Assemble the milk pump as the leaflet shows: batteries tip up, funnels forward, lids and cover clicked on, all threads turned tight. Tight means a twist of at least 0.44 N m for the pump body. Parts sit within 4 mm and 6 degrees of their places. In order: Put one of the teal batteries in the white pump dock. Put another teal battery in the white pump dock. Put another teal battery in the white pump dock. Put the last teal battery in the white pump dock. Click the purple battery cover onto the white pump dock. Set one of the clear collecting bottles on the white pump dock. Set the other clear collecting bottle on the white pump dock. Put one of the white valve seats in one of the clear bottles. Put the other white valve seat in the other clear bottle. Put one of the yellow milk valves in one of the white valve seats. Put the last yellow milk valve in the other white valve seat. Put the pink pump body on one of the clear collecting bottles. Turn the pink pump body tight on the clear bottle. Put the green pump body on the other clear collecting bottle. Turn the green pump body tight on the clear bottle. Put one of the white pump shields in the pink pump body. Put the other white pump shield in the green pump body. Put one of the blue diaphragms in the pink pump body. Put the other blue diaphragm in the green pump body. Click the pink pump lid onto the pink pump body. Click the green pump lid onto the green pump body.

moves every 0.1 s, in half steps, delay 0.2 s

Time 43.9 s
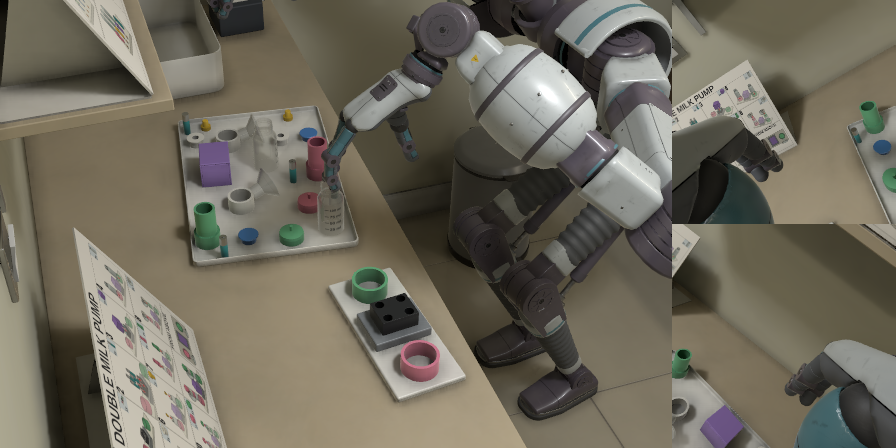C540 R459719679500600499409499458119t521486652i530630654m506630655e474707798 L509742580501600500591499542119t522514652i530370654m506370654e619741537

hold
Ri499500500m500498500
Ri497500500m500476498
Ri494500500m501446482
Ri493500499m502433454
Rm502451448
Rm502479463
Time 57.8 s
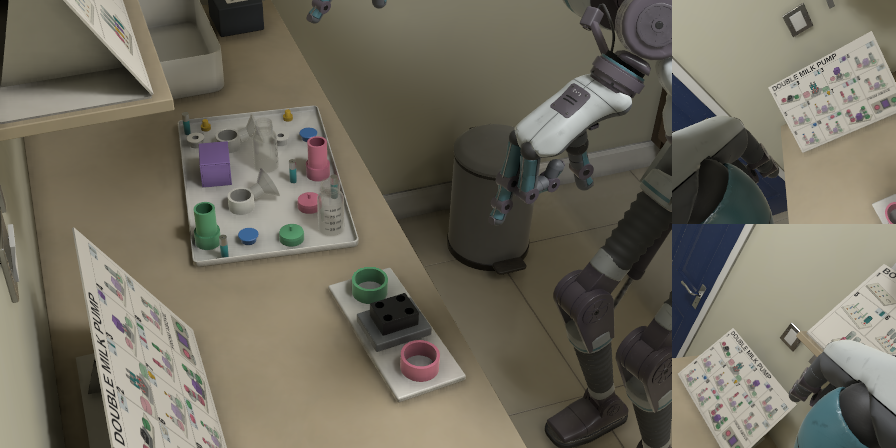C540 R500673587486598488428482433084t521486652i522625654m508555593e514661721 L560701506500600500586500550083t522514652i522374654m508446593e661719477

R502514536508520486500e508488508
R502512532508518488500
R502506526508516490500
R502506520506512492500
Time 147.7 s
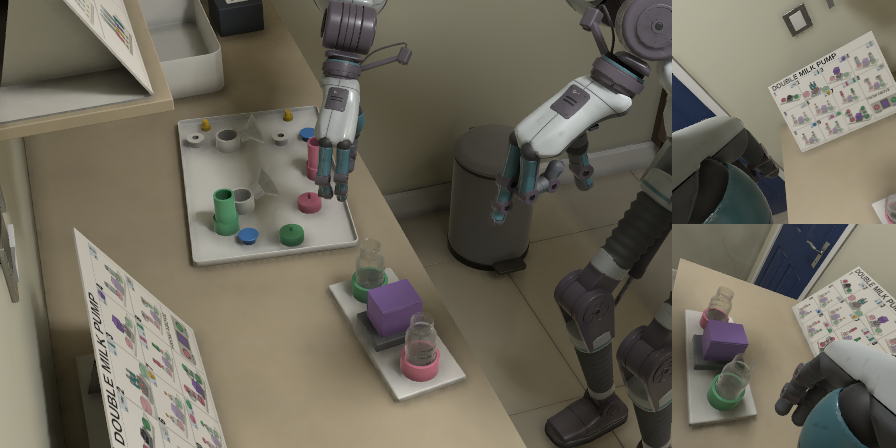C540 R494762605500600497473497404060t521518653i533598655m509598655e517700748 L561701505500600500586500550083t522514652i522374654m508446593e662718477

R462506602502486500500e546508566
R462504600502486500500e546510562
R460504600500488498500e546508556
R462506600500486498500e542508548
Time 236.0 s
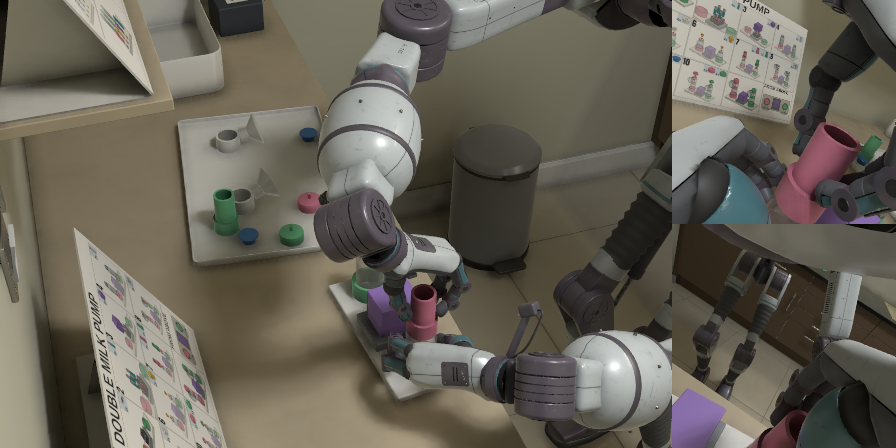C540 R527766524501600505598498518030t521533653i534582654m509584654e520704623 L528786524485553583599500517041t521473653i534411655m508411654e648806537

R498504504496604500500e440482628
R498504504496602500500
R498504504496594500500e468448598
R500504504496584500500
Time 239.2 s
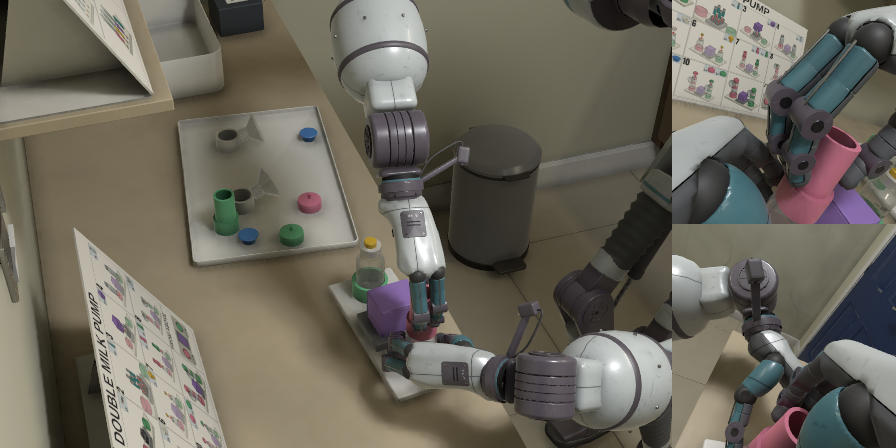C540 R527766525504600497508497400042t522527653i534589654m509590655e511668657 L528786524485553583599500517041t522473653i534411655m508411654e648806537

R498502500500474500500
R496506500500454500500
R494506502500440498500e476614500
R496502500500432498500
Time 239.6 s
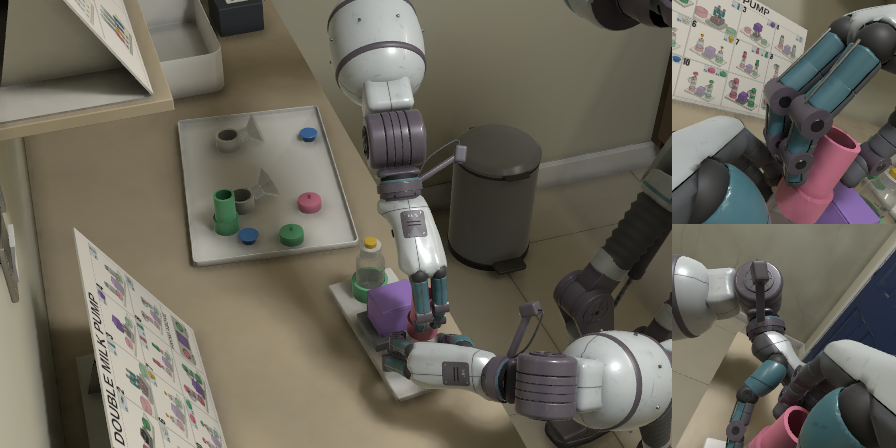C540 R527766525503600498521497402044t521526653i534591654m509591655e507680659 L528786524485553583599500517041t521473653i534411655m508411654e648806537

R500500496500426498500
R502500494502418498500e516572432
R502500494502410500500
R502500494500404500500e540532392
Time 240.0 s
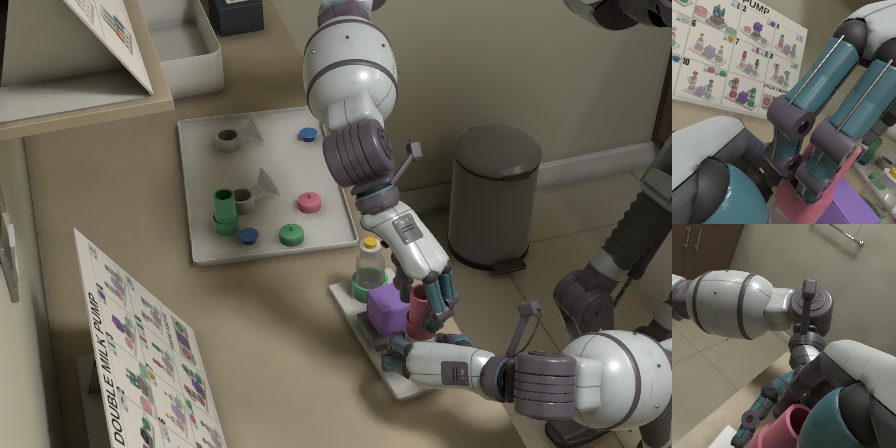C540 R526766525504600500567497426044t521526653i534591654m509591655e506700651 L528786524485554583599500517041t521473653i534411655m508411654e648806537

R502500496502402500500
R502498496502402500500e562506376
R502498496504404500500
R502498496504418502500
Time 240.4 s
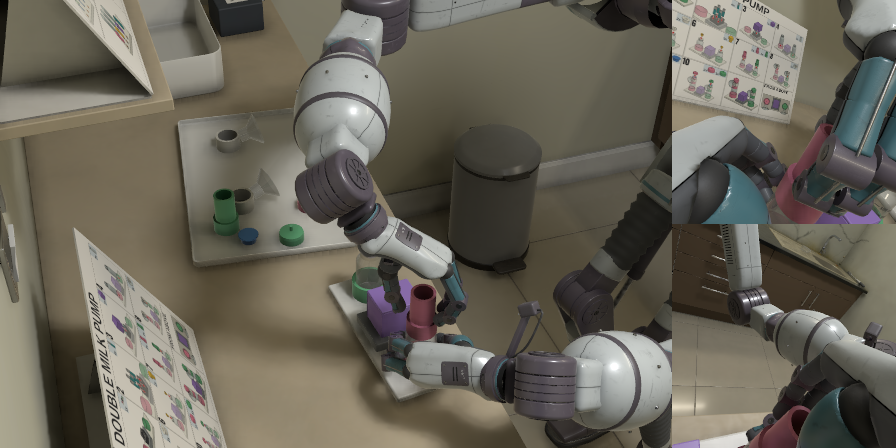C540 R526766525504600501599497488044t521526653i534591654m509591655e516706629 L528786524485553583599500517041t521473653i534411655m508411654e648806537

R502498496504440504500e552490428
R500498498504468504500
R500498500
R500502502502498502500
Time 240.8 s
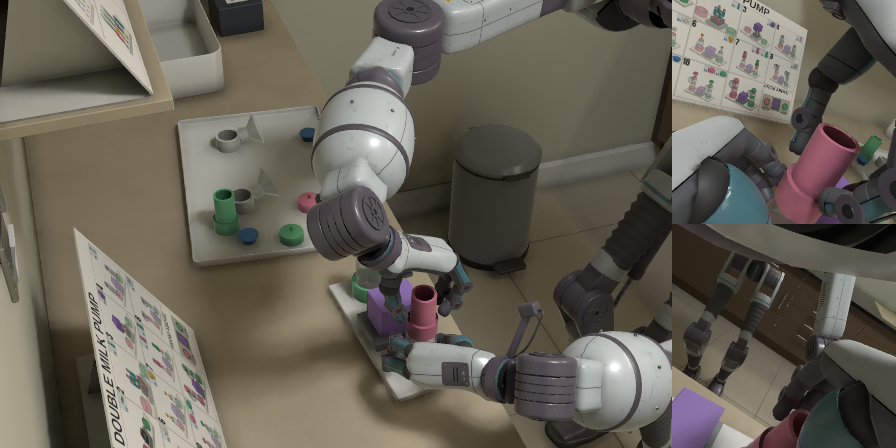C540 R527766524502600503592497540044t521526653i534591654m509591655e526705614 L528786524485553583599500517041t521473653i534411655m508411654e648806537

hold
R500500498t500502500i500499500m500497500
Rt500506500i500495500m500494500
Rt500509500i500492500m500491500
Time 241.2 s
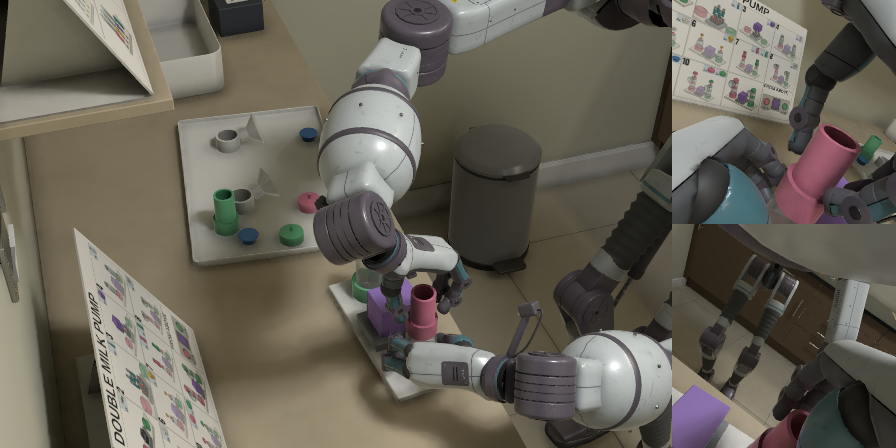C540 R527766525502600504591497542044t521526653i534591654m509591655e526705613 L528786524485553583599500517041t521473653i534411655m508411654e648806537

Rt500511500i500489500m500490500
Rt500502500i500496500m500499499
Rt501515496i499496498m499492496
Rt503531489i498489496m499484493
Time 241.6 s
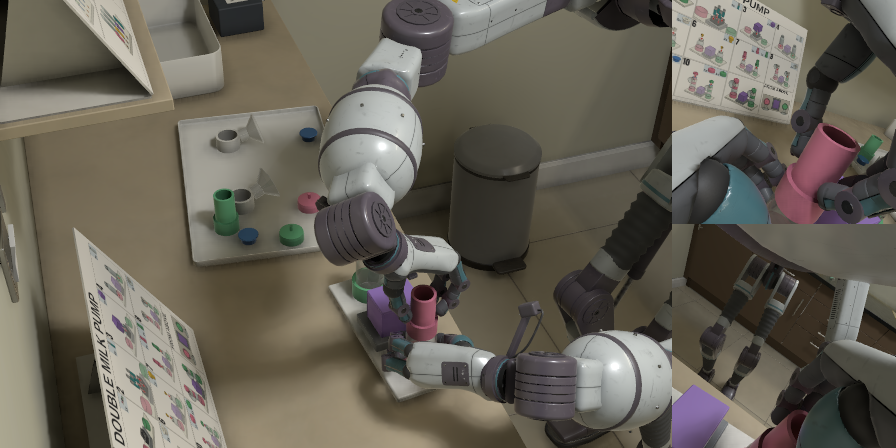C540 R527766524501600504591497542030t521533654i534582655m510585656e527705613 L528786524485553583599500517041t521473653i534411655m508411654e648806537

Rt503532488i498487496m499483493
R500498500500506500500t503529490i498486496m499482493
R500500500500530500500t503532488i498484495m499479492
R500500502500556500500t504536486i498482495m499477492e458500558
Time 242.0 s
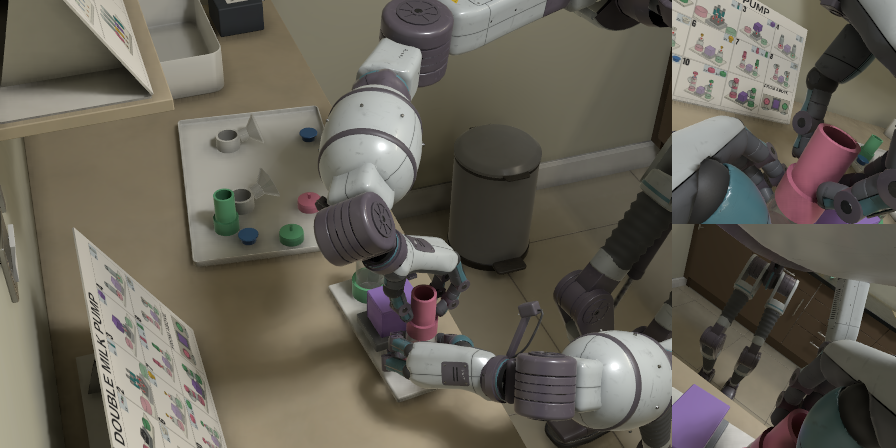C540 R527767524501600505591497541028t522536653i534582654m509585654e526705613 L528786524485553583599500517041t521473653i534411655m508411654e648806537

R498502504498582500500t505541483i497481494m498476490
R496502506498600500500e428498620
R496502506498608500500
R498504504498608500500t504540483m500476490e442478628
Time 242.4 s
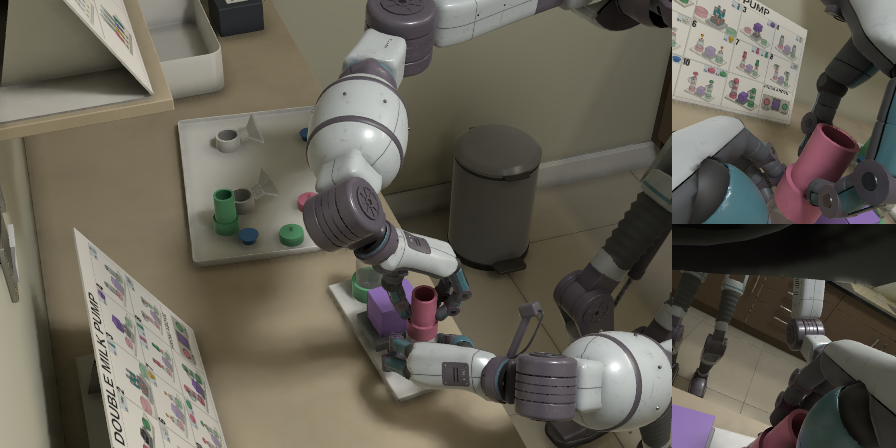C540 R527766524502600504600498495027t522536653i534581654m508584655e515705631 L528786524485553583599500517041t521473653i534411655m508411654e648806537

R500504502498600500500
R500504502496592500500e472444590
R498502502496580500500
R498504504496568500500e496424544
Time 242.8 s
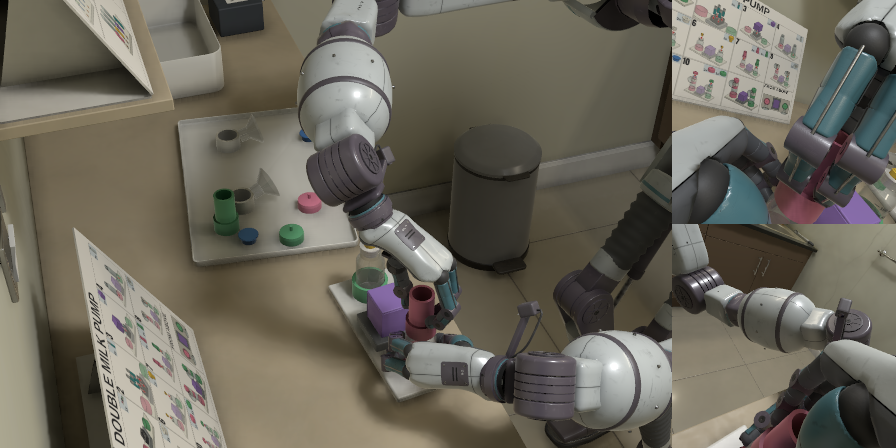C540 R527766525503600502569499428027t522536653i533581654m509584654e506696653 L528786524486553583599500517041t521472653i534411655m508411654e648806537

R498504502498562500500
R498504502498558500500e520396504 Lt501468491i497520495m501517495
R498504500498552500500
R498502502500546502500
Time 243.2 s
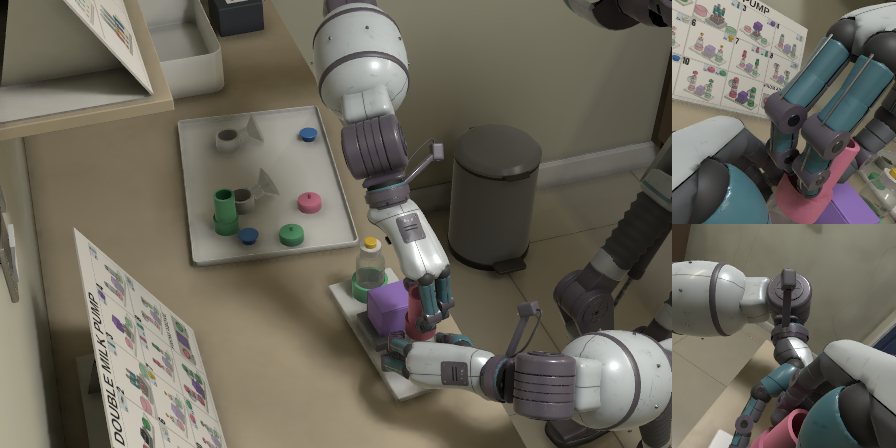C540 R527766525504600499526498403027t522536653i533581654m509584654e508677658 L527786524486553583599500517041t522472653i534411655m508411654e648806537

R496502502500542502500e560378454
R496502502498528502500t502539484m499477491
R496502502500512502500t502538484i498482494
Rt503540483i498481494m499476490
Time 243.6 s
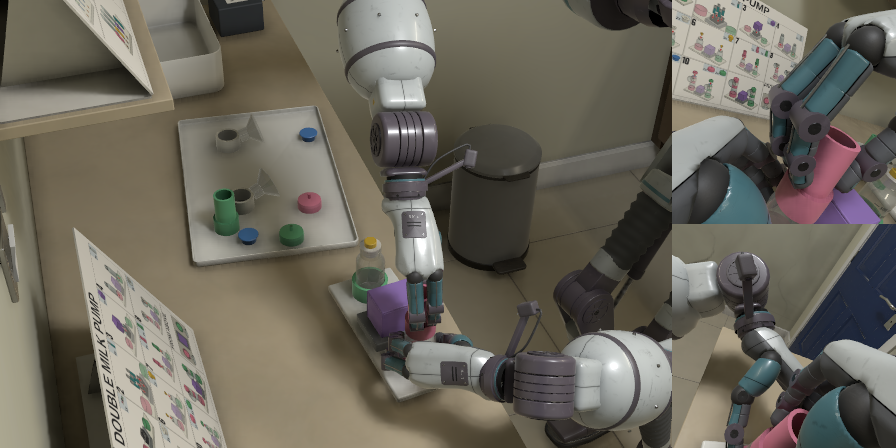C540 R527766525503600497494497400027t522536653i533581654m509584655e518655651 L527786524486553583599500517041t522472653i533410655m510411654e647806537

hold
R498500500500500500500m498476490
hold
hold
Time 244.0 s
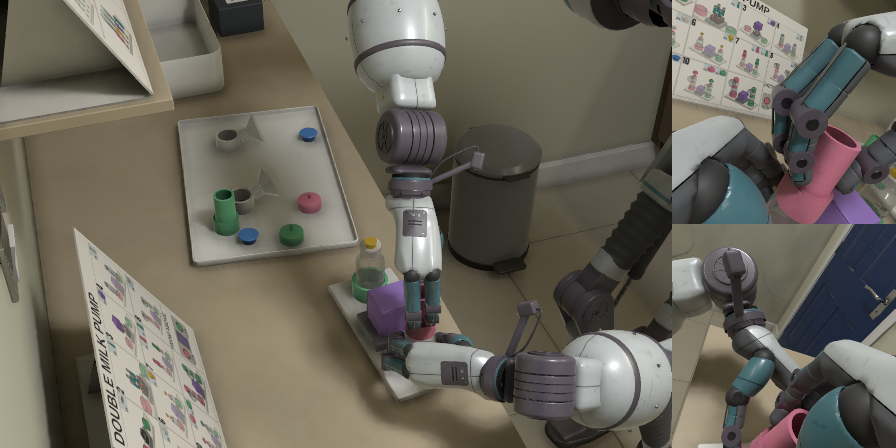C540 R527766525503600497491497400027t522536653i535581654m510585655e518654651 L527786524486554583599500517041t522472653i533411655m510411654e648806537

hold
hold
R500500500
hold
hold
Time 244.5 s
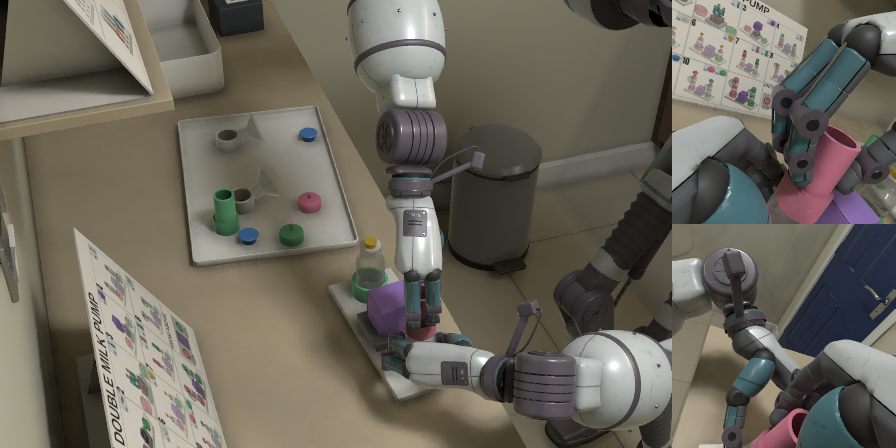C540 R527766525503600497491497400026t522536653i535581654m509585655e518654651 L528786524486554583599500517041t522473653i533411655m510411654e648806537

hold
Rt501535487i497484495m499479492
Rt500515496i499493498m500491497
Rt500499500i500501500m500499500
Rm500501500
Ri500501500
Rt500500499m500501500
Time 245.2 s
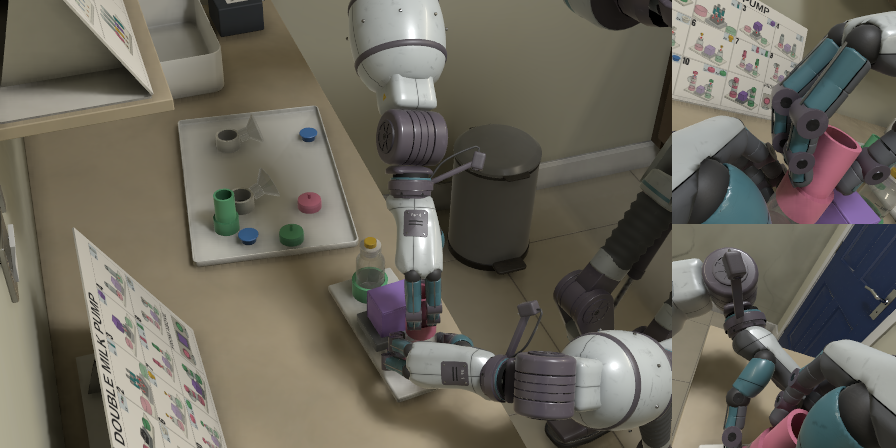C540 R528766525503600497491497400030t522534653i535582654m509585655e519654650 L528786524486554583599500517041t522473653i533411655m510411654e648806537

Rt500499500i500501500m500502500
Rt499493500i499506500m500505500
Rt499491500i499509500m500507499
Rt499494500i498509500m500504499
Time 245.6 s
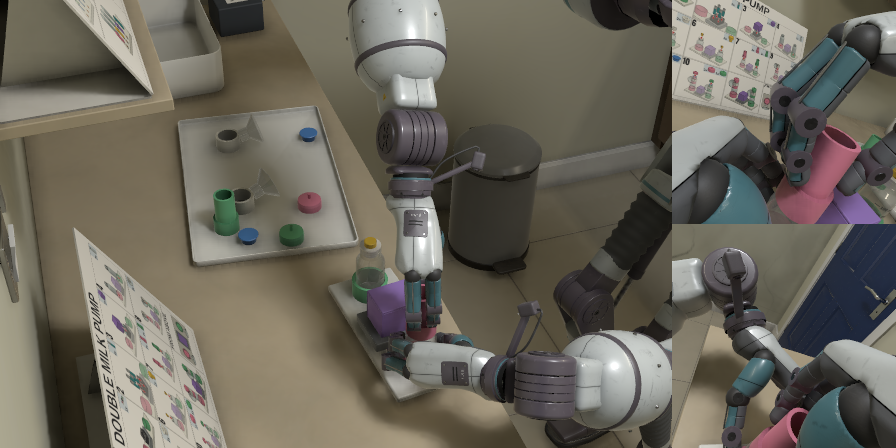C540 R528766525503600497491497400033t523533653i535584654m509588655e519654650 L528786524486554583599500517041t522473653i533411655m510411654e648806537

Ri499503500m500500499
R500502498500484500500i500498500m500497500e466556526
R498502498500466500500i500497500e438614546
R492506502500456498500
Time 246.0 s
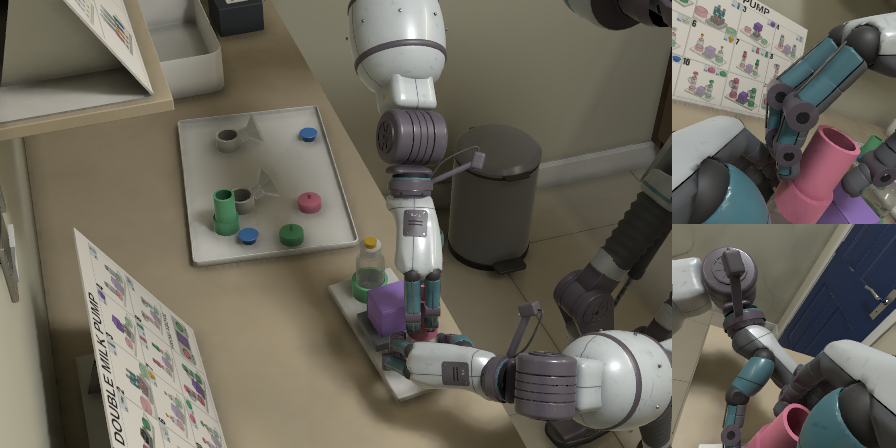C540 R528766525503600497492497400047t521525653i534593654m509592654e516658652 L528786524485553583599500517041t521473653i533412655m510412654e648806537

R492502502500450498500
R500502500500446498500
R502500498498444498500e484598496
R500500498500436498500
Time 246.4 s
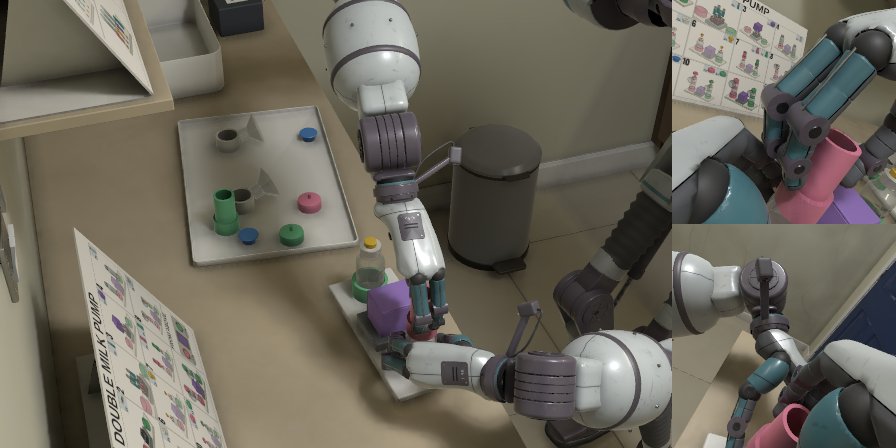C540 R526767525504600499526498403044t521525653i534590654m509590654e506685659 L527786524485554583599500517041t521473653i533412655m510412654e648806537

R498500498500426500500e506578452
R500502496500416498500
R500500494502410498500e532546406
R502502494502404500500 L500502500502500500500
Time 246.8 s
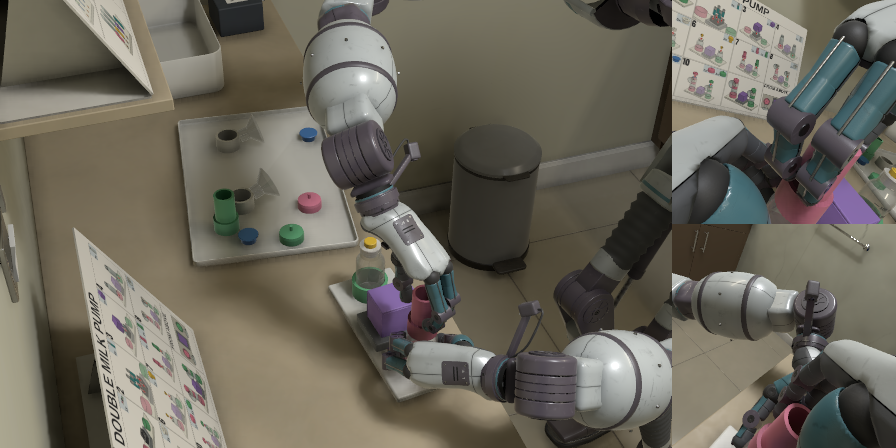C540 R526767525504600500570497428044t521526653i534590654m509590654e507702651 L528786524485554583599500517041t521473653i533412655m510412654e648806537

R502500494502402502500e556512380
R502500496502402500500
R500498496504402502500e574492380
R502500496504408504500
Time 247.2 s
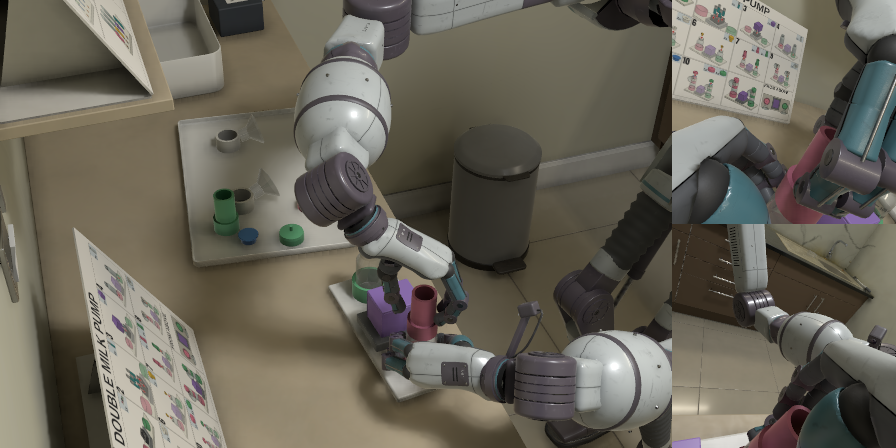C540 R526767525504600501600496491044t521526653i534590654m509590654e517707627 L528786524486553584599500517041t521473653i533412655m510412654e648806537

R504496496504424504500
R502498498504446504500e544484446
R498498498502472504500
hold
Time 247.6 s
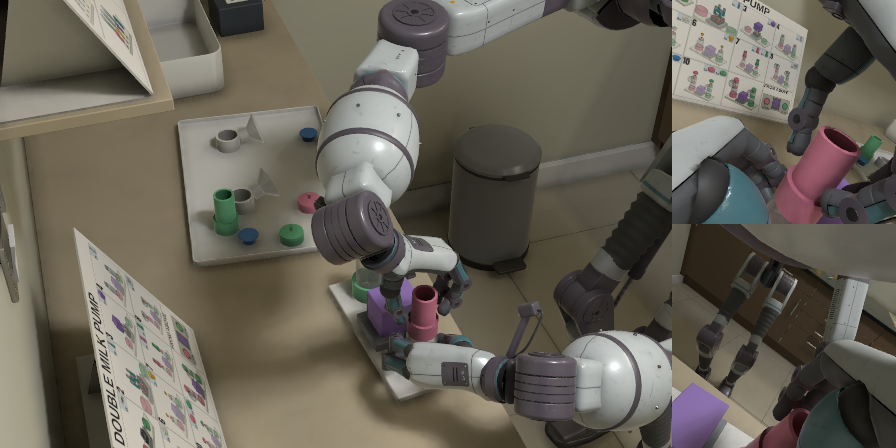C540 R527767524503600503586496551044t521526653i534590654m509590654e529705611 L528786524486553584599500517041t521473653i533412655m510412654e648806537

hold
R500500500
Rt500501500i500498500m500497500
Rt500505500i500494500m500494500 Lt503467491i499518495
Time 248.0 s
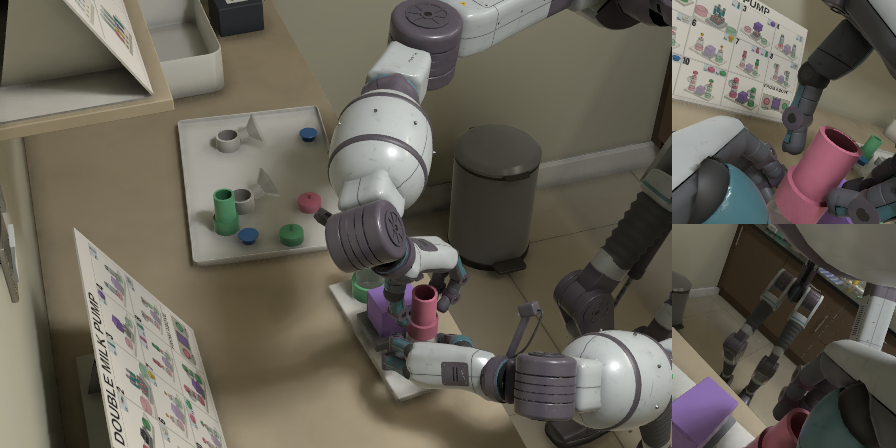C540 R527767524501600504582497557044t521526653i534590654m509590654e530704609 L528786524485553584599500517041t521473653i533412655m510412654e648806538

Rt500508500i500491500m500491500
Rt500510500i500490500m500490500
Rt500510500i500496500m500501500
Rt500502500m500497499
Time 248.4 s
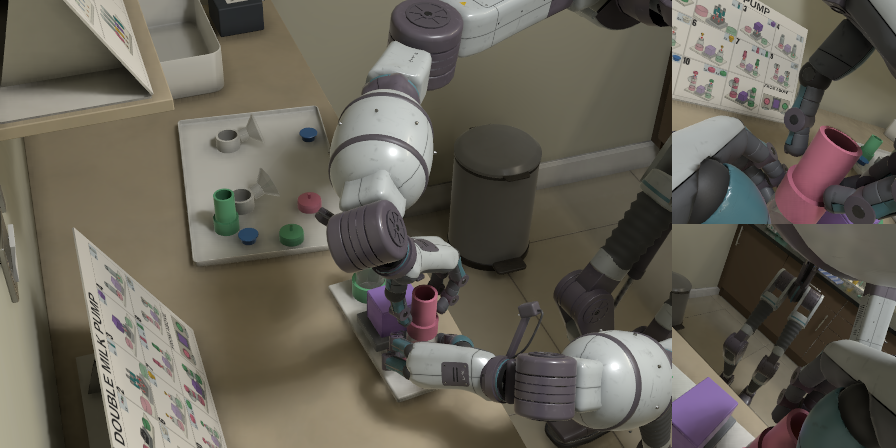C540 R527767524501600504582497557033t522531653i534584655m509585655e530704609 L528786524485553584599500517041t521473653i534412655m510412654e648806537

R498502500t502518494i499491497m499489495
Rt503528490i498484495m499481493
R498502500500510500500m499483493
R498500500500532500500t503529491i497484496m499482494
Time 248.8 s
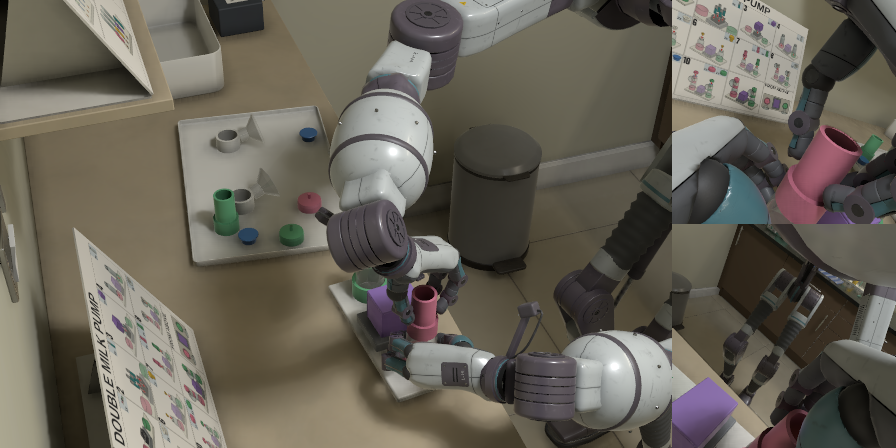C540 R527767524500600504582497557029t522534653i534582654m509584655e530704609 L528786524486553584599500517041t521473653i534412655m510412654e648806537

R498502502500556500500t503533489i497483495m499480493
R498502504500578500500t504537486i497481494m499478492e442506576
R496504504500594500500t505541483i497479492m499476490
R496504502498598500500e432500616 L500500502
